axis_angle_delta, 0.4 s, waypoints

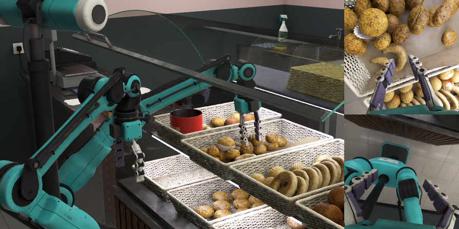R 171 -110 156, 0 0 -100, 0 -100 0, 116. L 726 54 110, 16 0 -99, 98 -8 16, 41. Camera -374 -1355 725, 46 84 -28, 87 -49 -2

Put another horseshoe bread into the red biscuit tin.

right position: 0.0 0.0 0.0
left position: 0.2 -0.8 -0.4; rotation: -0.72 -0.01 0.69 1.1
